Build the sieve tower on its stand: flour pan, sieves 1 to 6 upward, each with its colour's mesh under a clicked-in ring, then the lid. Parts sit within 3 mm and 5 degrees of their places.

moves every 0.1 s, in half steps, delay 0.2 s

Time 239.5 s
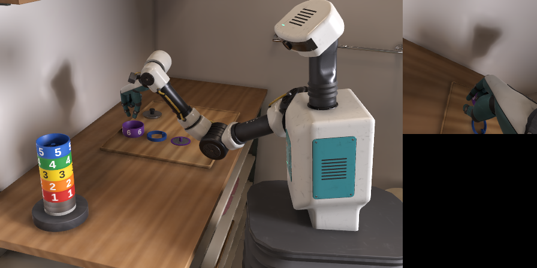C525 R452648605500600500422499562002t515535624i516559625m507544575r490540566l479539560e528655575

R551532575500536500500
R551532575502536500500
R553534575502536500500
R550534573500536500500
R540532555500530500500
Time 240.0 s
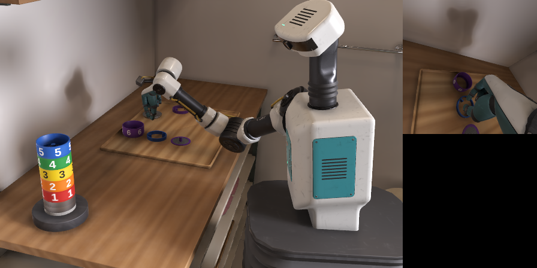C525 R465656624500600500445500583002t515535624i516559625m507544575r490540566l479539560e542655587

R524528533500520500500
R512522514500510500500
R506516503
R502510498
R502504498
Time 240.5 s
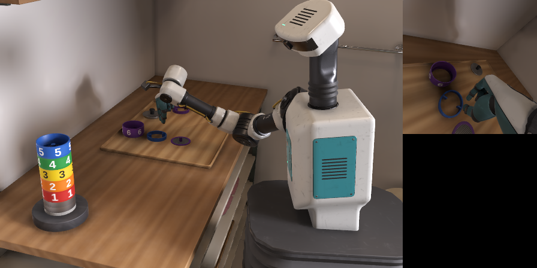C525 R474666637500600500466500594002t515535624i516559625m507544575r490540566l479539560e552654593

R502500496
hold
hold
hold
hold
